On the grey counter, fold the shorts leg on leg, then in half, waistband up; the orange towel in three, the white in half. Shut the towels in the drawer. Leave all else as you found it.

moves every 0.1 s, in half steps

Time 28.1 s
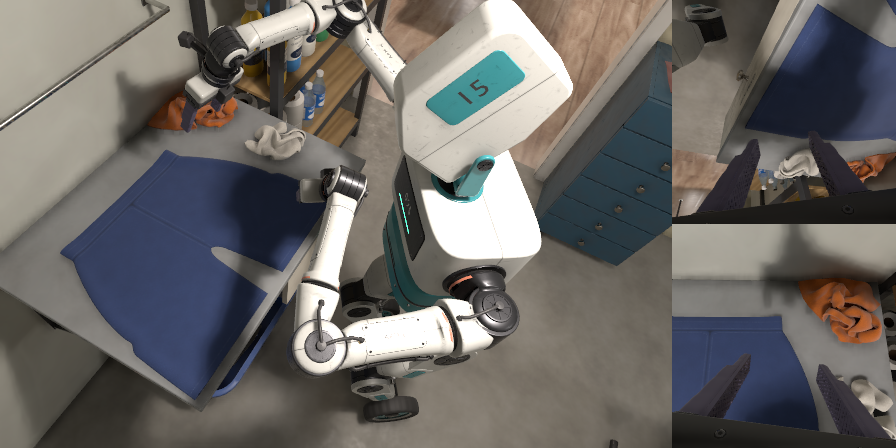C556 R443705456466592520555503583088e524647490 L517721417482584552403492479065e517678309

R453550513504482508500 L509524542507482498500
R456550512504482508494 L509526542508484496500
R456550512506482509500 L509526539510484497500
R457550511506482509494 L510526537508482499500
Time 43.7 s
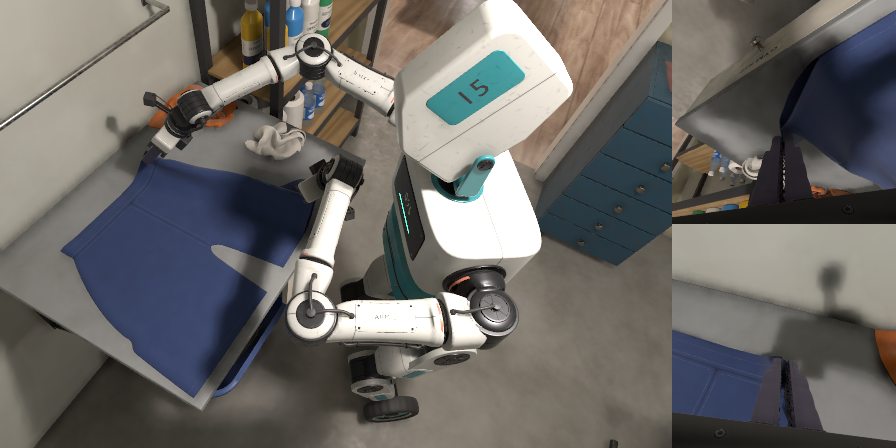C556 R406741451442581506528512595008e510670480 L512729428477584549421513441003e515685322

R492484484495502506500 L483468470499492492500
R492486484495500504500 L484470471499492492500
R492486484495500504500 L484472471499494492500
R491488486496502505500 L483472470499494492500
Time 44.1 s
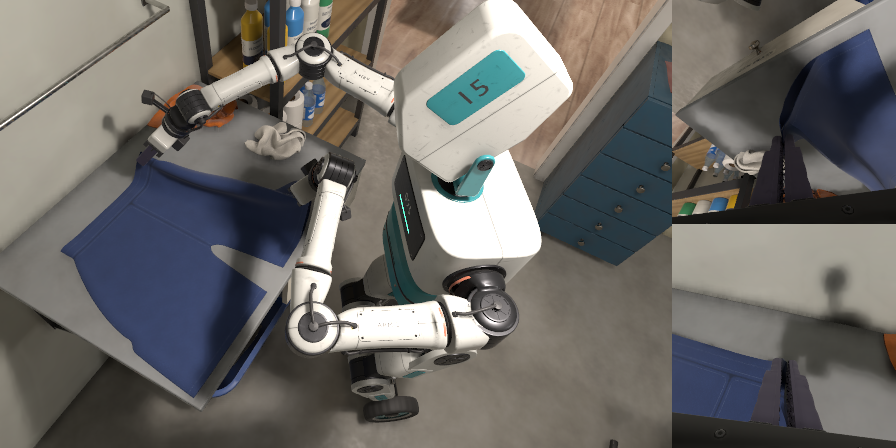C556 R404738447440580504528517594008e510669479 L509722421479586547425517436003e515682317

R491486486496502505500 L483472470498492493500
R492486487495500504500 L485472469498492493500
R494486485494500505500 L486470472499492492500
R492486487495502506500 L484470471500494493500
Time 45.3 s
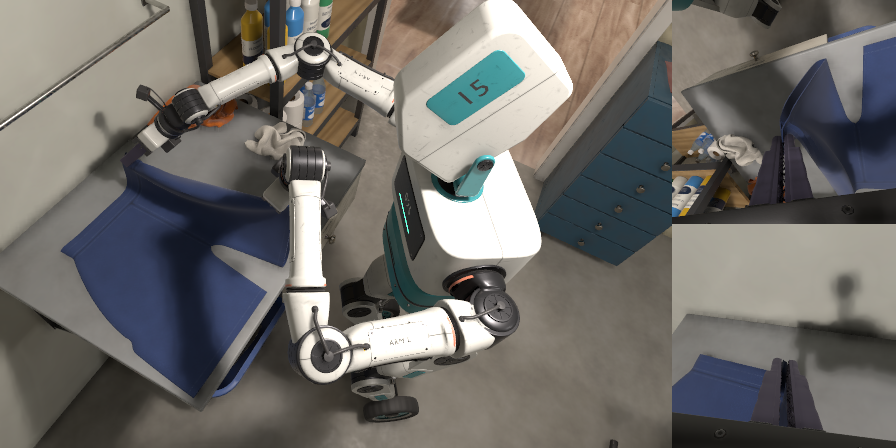C556 R399728437432573497528529591008e509667477 L498702401487589543440528425003e518673305

R489486482494502505500 L482470464499494492500
R490488483496502505500 L481474461498492493500
R490490480496502505500 L480478460498492493500
R490490480495500504500 L480480460499494492500
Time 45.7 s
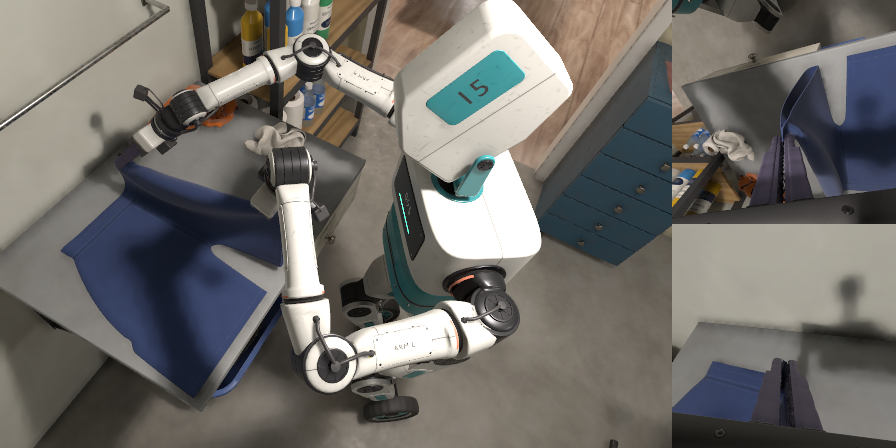C556 R397725433429571495528534590008e508667475 L494696393490590542446530422003e520671301

R490492480495500504500 L479484457499494492500
R488494479496502505500 L478486456499492492500
R489494477496502505500 L479488457499492494500
R490496480496500505500 L481490461499494494500
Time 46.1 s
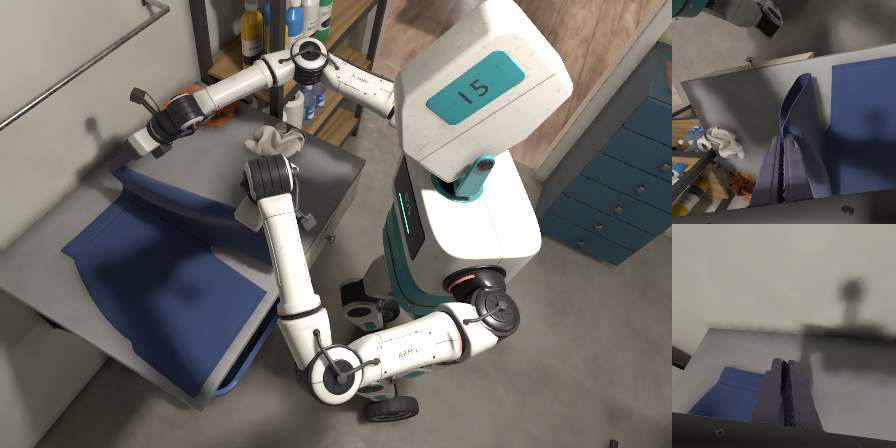C556 R394724428427569494528538588008e507667472 L489692383493591541451533419003e522670297

R492498487496500505500 L484494471499496494500
R494500491 L488496479
R496500495 L494498488498498499500
hold
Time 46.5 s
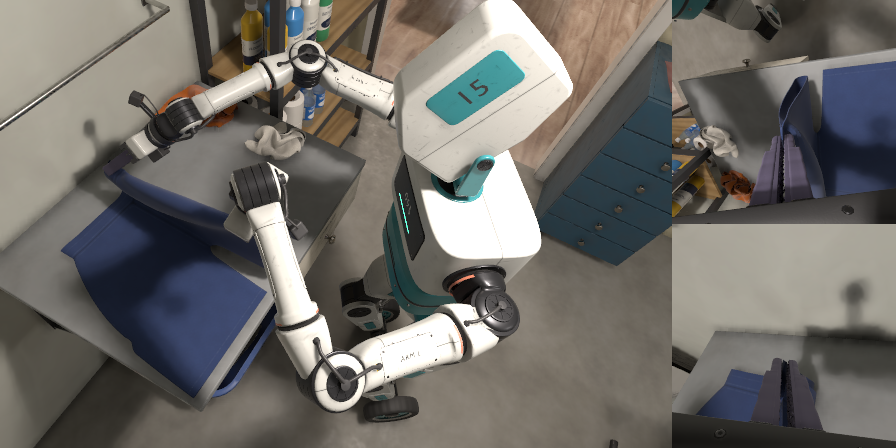C556 R393724426426567492527540587008e506668470 L487691378494591541454534418003e522670295

R500498500
hold
hold
L501500498
hold
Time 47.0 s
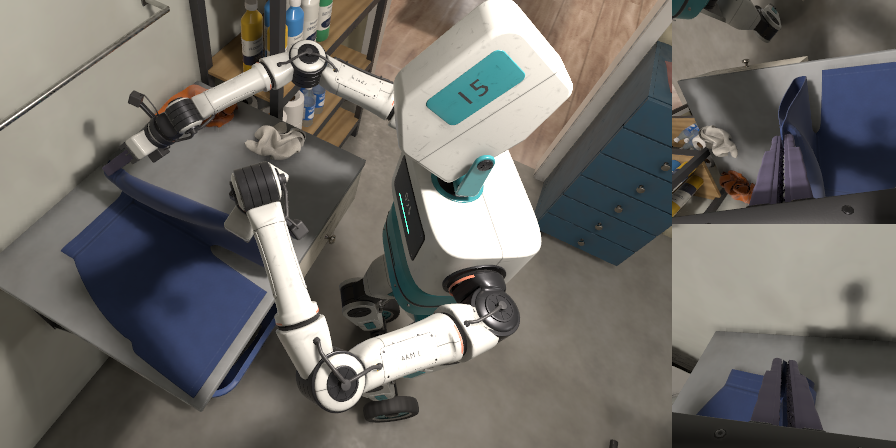C556 R393723426426567492527540587008e506668470 L487692378494591541454534418003e522669295

hold
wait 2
R500500503 L502500501
R502500507500502500500 L502500504 B501500502
R504500508 L504500505 B502500504
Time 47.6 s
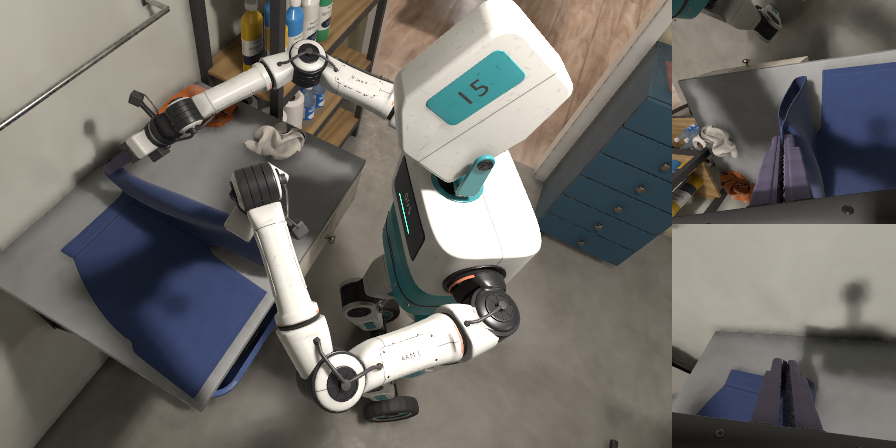C556 R393723426426567493528540587008e506668471 L487692378494591541454534418003e522670295

R507500508 L505498504500502500500 B503500507
R510500513500502500500 L508498506 B503500509
R513500520 L510500510500502500500 B504500511
R515500526500504500500 L511500516500504500500 B505500513
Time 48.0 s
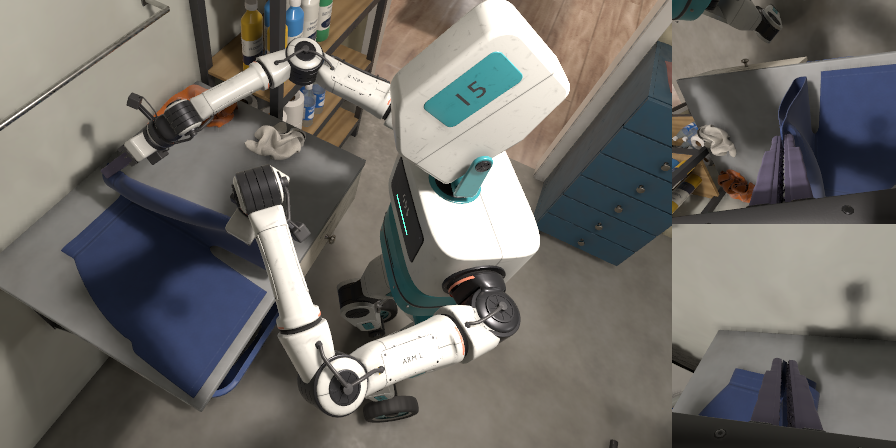C556 R393723423426567491526540588008e504667471 L487691377493591541455534417003e523669293

R516500532500504500500e513490527 L511500518500504497500 B506500515
R520500537500506500500e514484528 L510500520500504497500 B507500517
R523500542500506500500e517490535 L513498522500506500500 B507500518
R523500547500506500500 L515498526500506500500 B508500519
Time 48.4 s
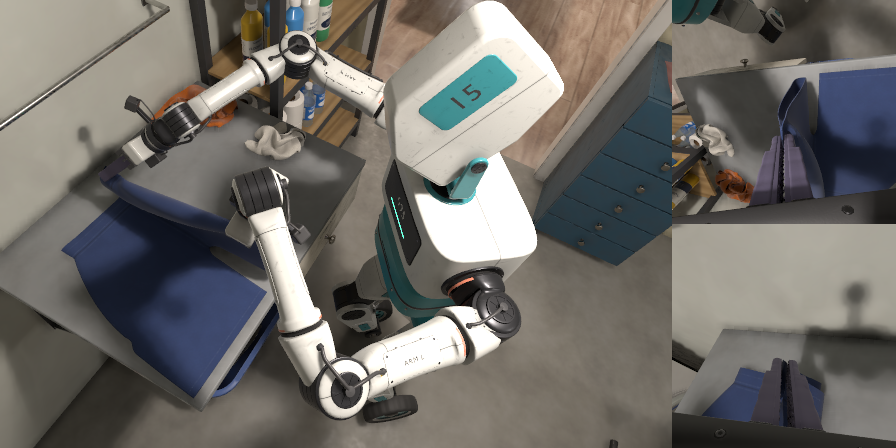C556 R392723421426567491525540588008e500665473 L487692375493591541456534417003e524669292

R525502553501506498500 L516500529500506500500 B508500521
R527500555501508498500 L515500531500508500500 B509500522
R529500559500508500500 L516500532501508498500 B509501522
R528500563500508500500 L515498533501508498500 B509501523
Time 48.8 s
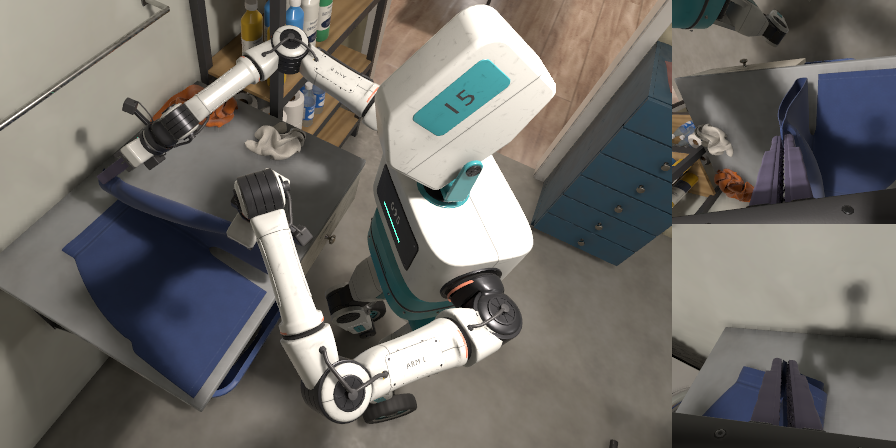C556 R392723419426567490524540588008e495664477 L487692374493591541457534416003e524668291

R530500564500510500500 L515500536500510500500 B509500523
R530500564500510500500 L515498536500510500500 B509500523
R529500569500508500500 L514498538500508500500 B509500522
R530500567501508498500 L515498536500508500500 B509500522
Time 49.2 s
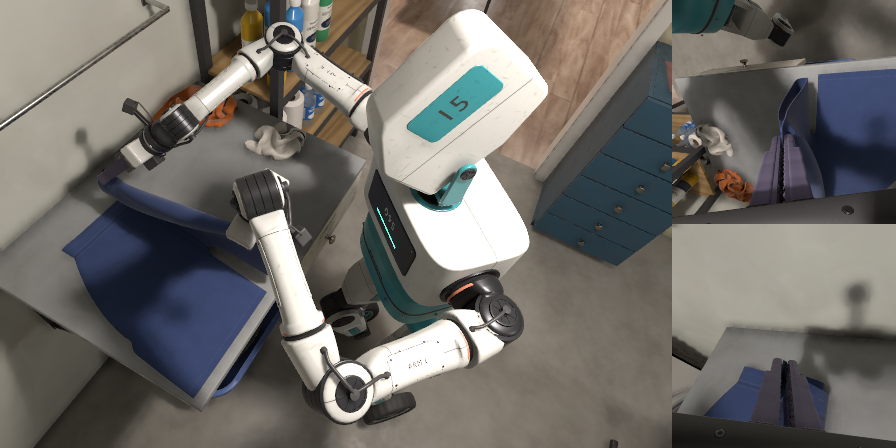C556 R392723419426567489524540588008e492665481 L487691374493591541457534416003e525667291

R528502566501510498500 L515500536500508500500 B509500522
R526500562500510500500 L514500535500508500500 B508500521
R525500561500508500500 L512500531500508500500 B507500519
R523500559500508500500e535506541 L512498531500508500500 B507500517
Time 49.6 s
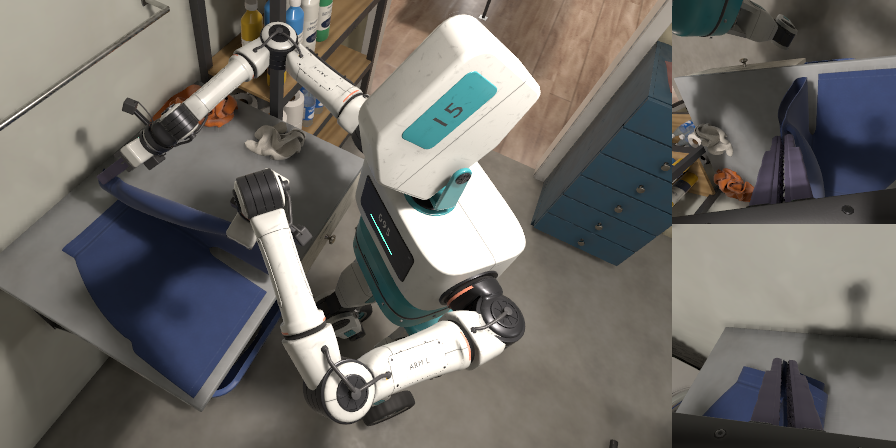C556 R392723419426567490524540588008e489668484 L487692375493591540457534416003e525667291

R521500555500508500500 L512498531501508498500 B507500516
R520500550500508500500 L510500527501506498500 B506500515
R519500544500506500500 L508500523500506500500 B505500513
R516498539500506500500 L509498522500506500500 B504500510
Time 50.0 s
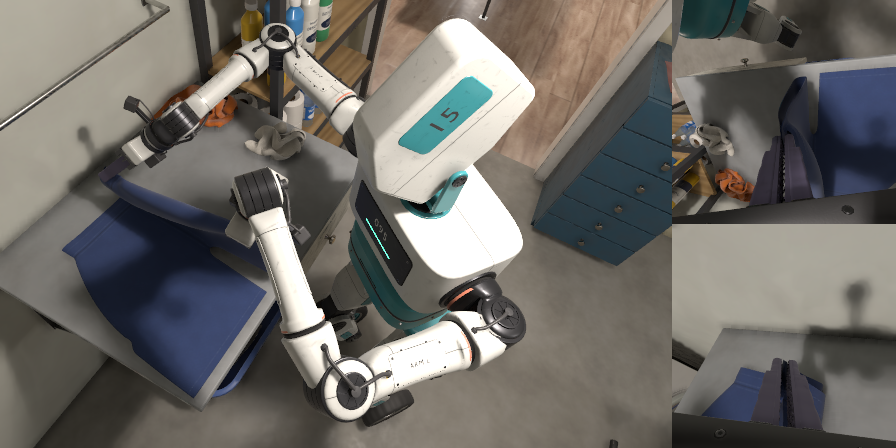C556 R392723421426567490525541588008e489670486 L487692376493591541456534417003e525666291

R511500536500506500500 L506500519500506500500 B503500508
R510502530 L504500515 B502500506
R508500523500504500500 L502500511500502500500 B501500504
R505498516 L501498508500502500500
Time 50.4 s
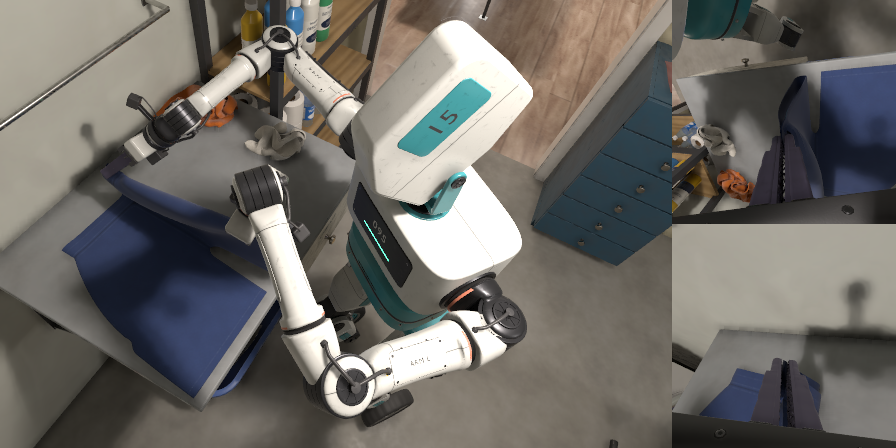C556 R393724424426567491526541587008e490673488 L487692377494591541455534417003e525666292

R503500512 L501498506
R502500511501502498500 L501500506498502499500
R500498507
hold
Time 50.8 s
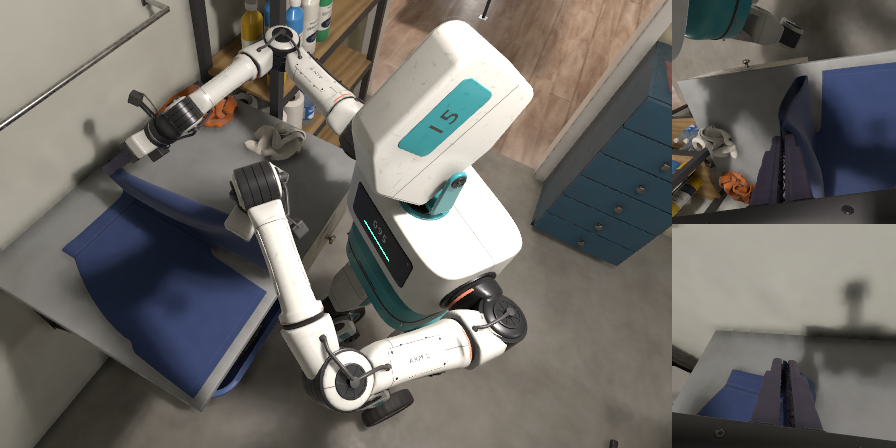C556 R393723426427567492528540587008e491673489 L487692378494591540454534418003e525665294

hold
R500500500
hold
hold
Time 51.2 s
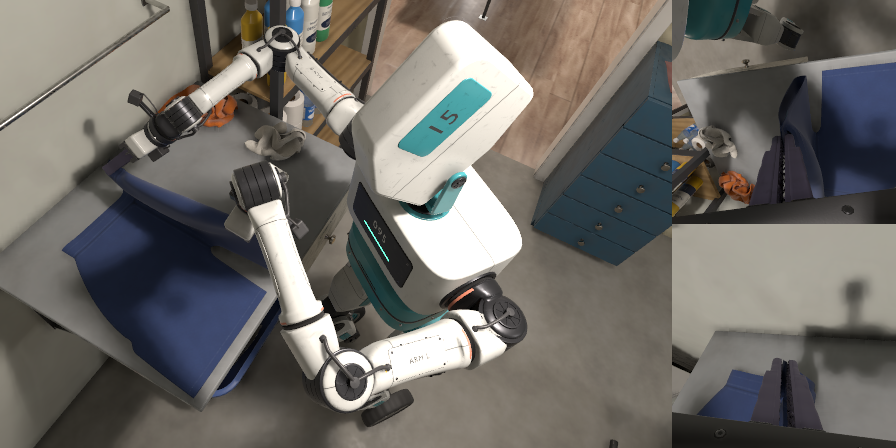C556 R393723426427567492528540587008e490673489 L487692378494591540454534418003e525665294

L500500500
hold
hold
hold
hold
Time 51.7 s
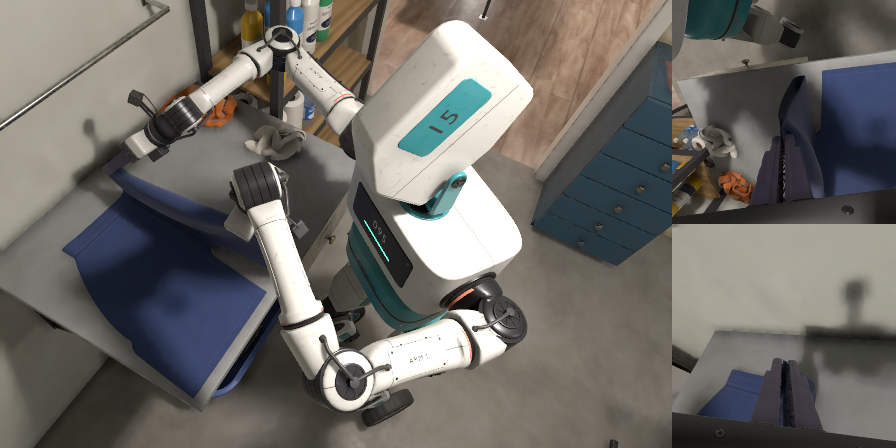C556 R393723426427568492528540587008e490673489 L487692378494591540454534418003e525665294

R498500496 L498500496
R496500495 L494502491500498500500
R494500491498502499500 L492506484500496497500
R492502487498502496500 L490508480501494496500
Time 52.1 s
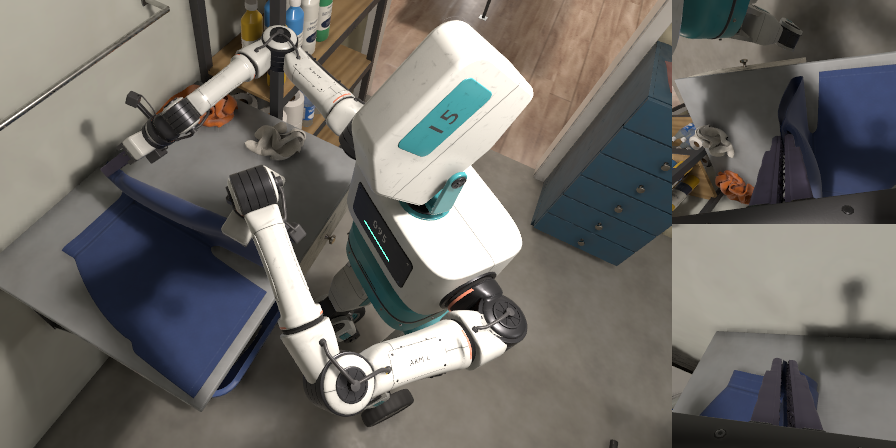C556 R392723424427568492529541587008e489673488 L485693376495591540456534417003e525666293

R492504484498502496500 L487510478501494496500
R492504484 L483512475501494498500
R490504483500502497500 L483514473501492498500
R490504483498502496500 L484514471500492497500
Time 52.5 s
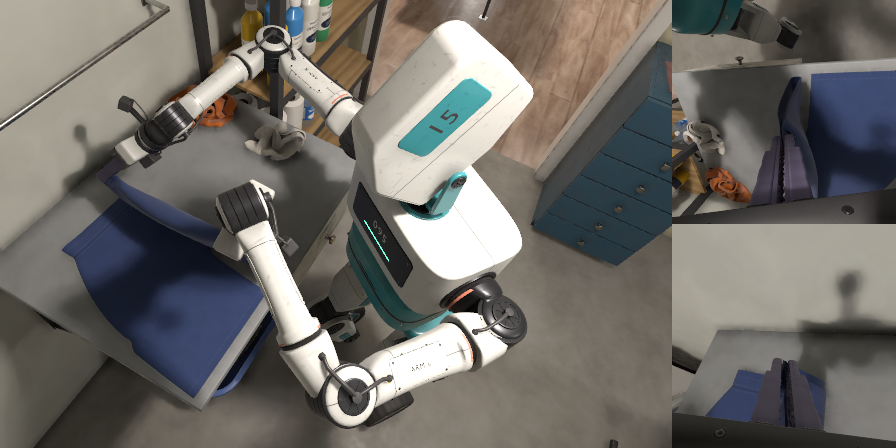C556 R390724420429570493531541586008e486671484 L482695370494591541462536415003e526668289

R490506483498502496500 L485514469500494497500
R491508481497502498500 L484516468500494497500
R490510480498502499500 L484518468498492496500
R489510482500502497500 L482520467499492494500
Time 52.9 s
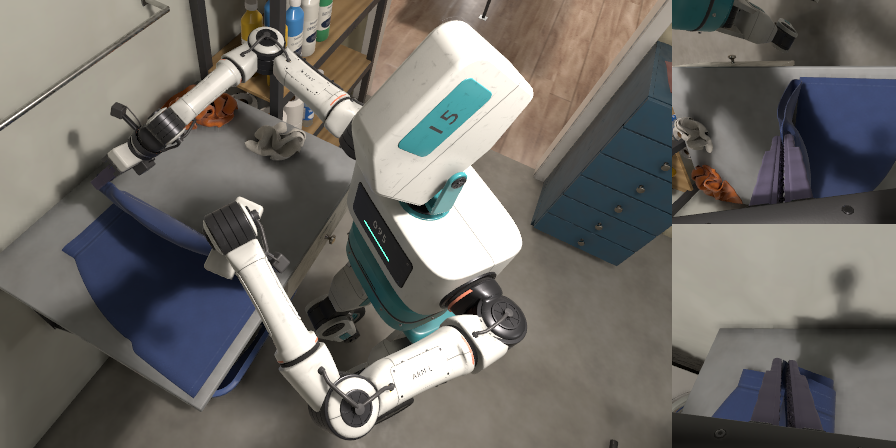C556 R388727416430572493534541585008e482669480 L478699363494591540467536413003e527670286

R490510483498502496500 L482522467501492496500
R491512481498502496500 L484522468500494497500
R490512483498502496500 L484522468500494497500
R492512484498502496500 L484522468498492496500
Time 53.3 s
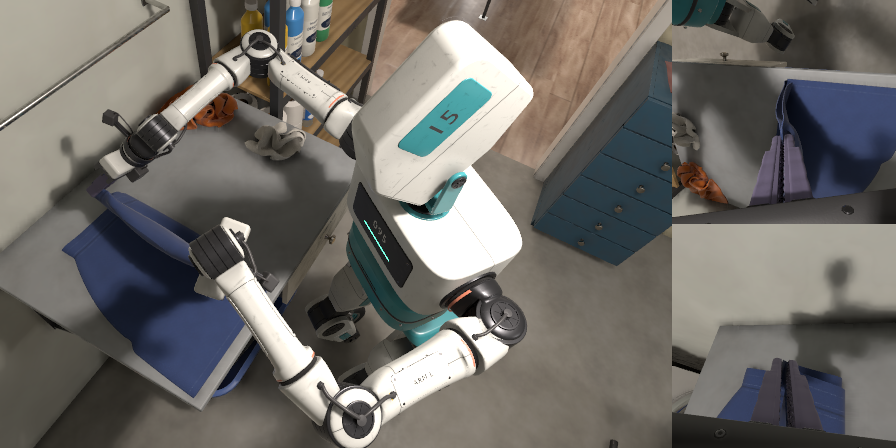C556 R386729412433574493537541584008e479668475 L475704356495591540473537411003e529673283

R492514484498502496500 L482524467498492496500
R492514484498502496500 L482524467500492497500
R492512484498502496500 L484526468500492497500
R492512484 L484526468500492497500
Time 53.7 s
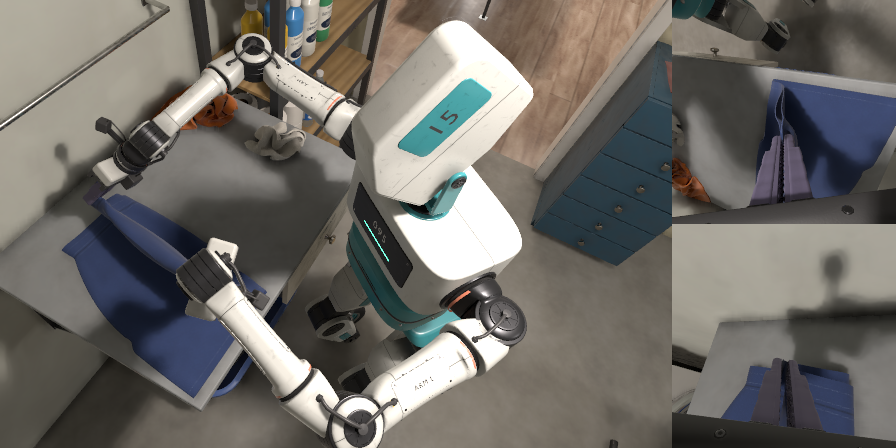C556 R384732409435576493539541582008e476668471 L471710348495592539479538410003e530676280

R492514484500502497500 L484528468500494497500
R492514484498502496500 L482528467498494496500
R492514484498502496500 L482528467498492496500
R491514486498502496500 L484530468500492497500
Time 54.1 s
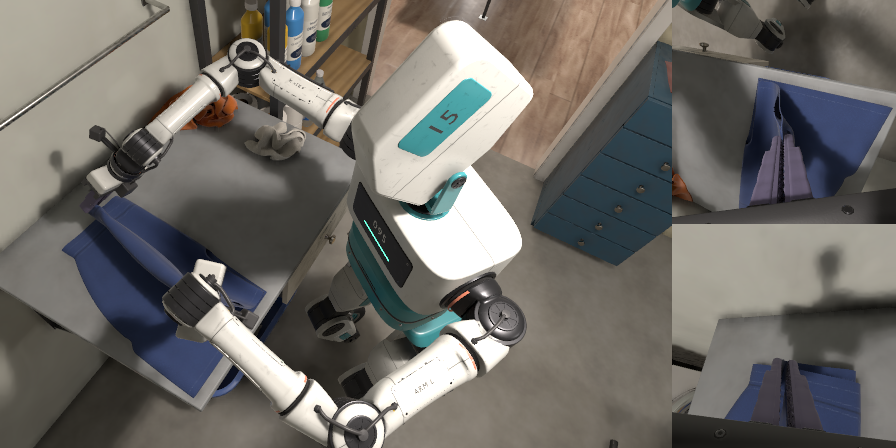C556 R383736405437578493542541581008e473668466 L467716341495592539485538409003e531679279

R491514486497502498500 L485532467500492497500
R494514485497502498500 L485532467500492497500
R494516485498502496500 L482534467500494497500
R491516486498502496500 L482536467498494496500
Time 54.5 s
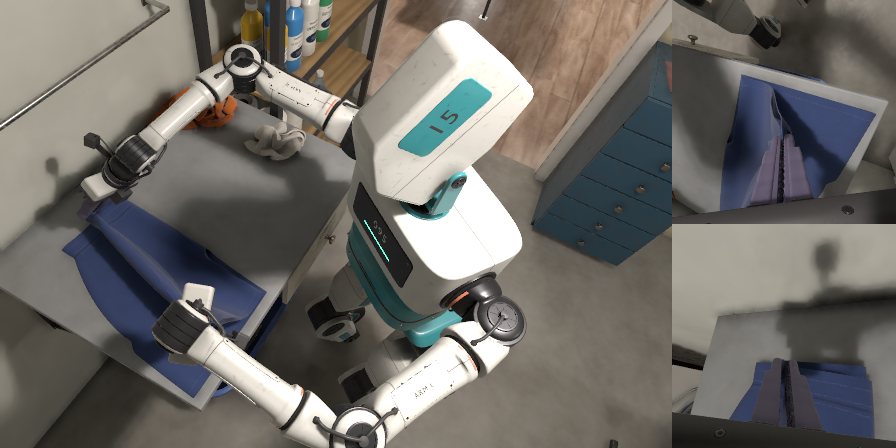C556 R381739402440579493544541580008e471669462 L464724334496592539490538408003e532682277

R491518486498502496500 L482538467498492496500
R492518487500502497500e489498474 L483538470500492497500
R494518488500502497500 L484540471500492497500
R494516488498502496500 L485542469498492496500
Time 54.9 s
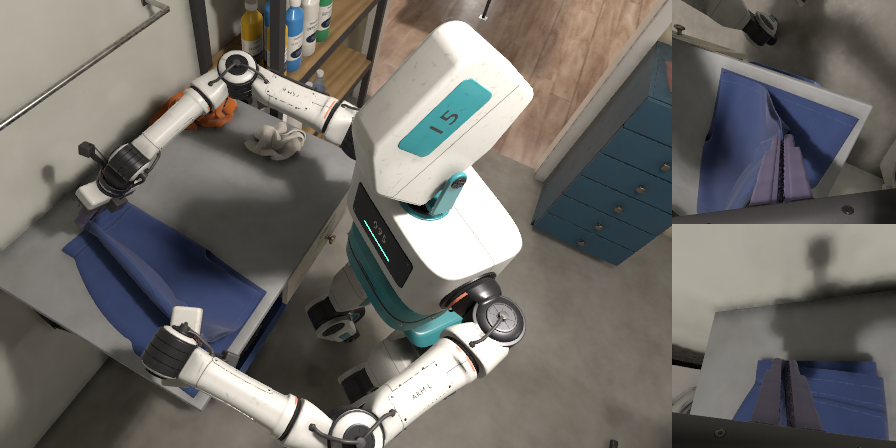C556 R379743399442581493547540579008e469670457 L460733327496592538497538408003e532686277

R494518491498502496500 L486542472498492496500
R494520491498502496500 L488544476500494497500
R494520491498502496500 L489544477500494497500
R494520491497502498500 L489544477500492497500
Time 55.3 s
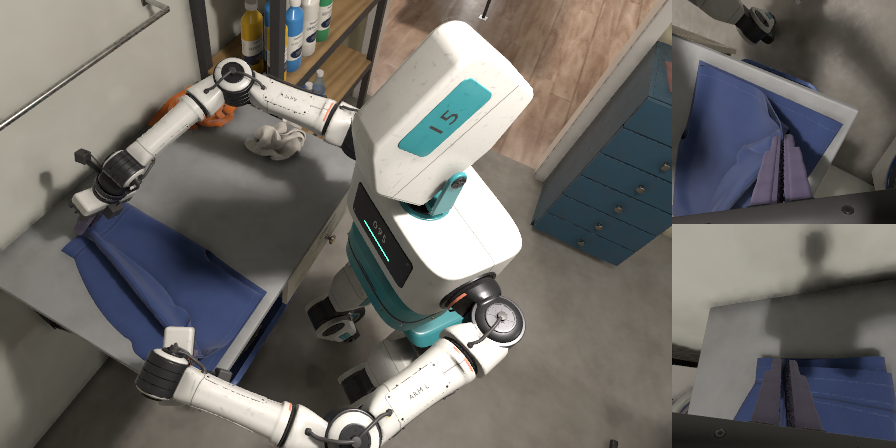C556 R378748397444583493549540577008e467672453 L457743321496592538503538408003e532689278

R496518492497502498500 L490544480498492496500
R498516496500502497500 L492538484498494496500
R497512498 L494530488498496499500
R498508499498502499500 L496522492500496500500
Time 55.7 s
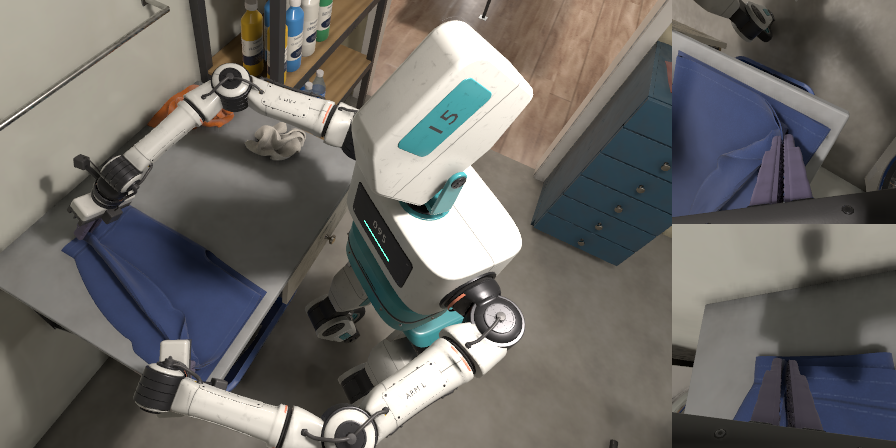C556 R378751396446584493551540576008e466673451 L456751318497593537507537408002e532693279

R498504499 L499510494
R500502500500500500500 L500504497
hold
L500500500498500499500
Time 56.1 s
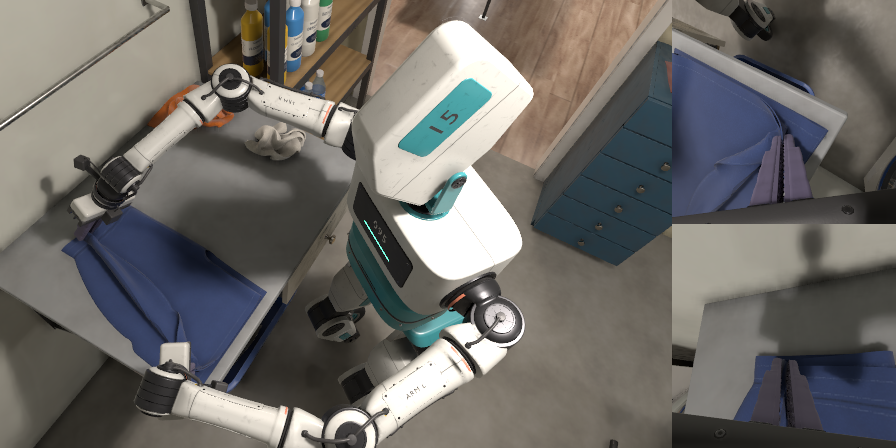C556 R378751395446584492551540576008e466674451 L455751318496593537508538408002e532693279

hold
R499500502500500500497 L500500500500500500510
R498500499 L501500498500500500504
R497500498501500498504 L500500497498500499507
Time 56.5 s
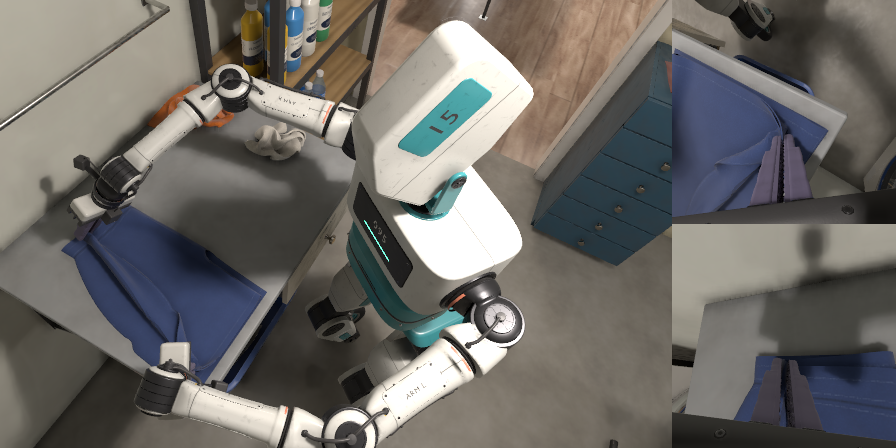C556 R377751395446584492551540576008e466674450 L456751318497593537508537408007e532693279

R497500498504500498500 L498498496496502499500
R498500496504500498510 L498498496496502499503
R498498496504500498500 L498498496497502500500
R498498493504500498507 L499498494496502502508
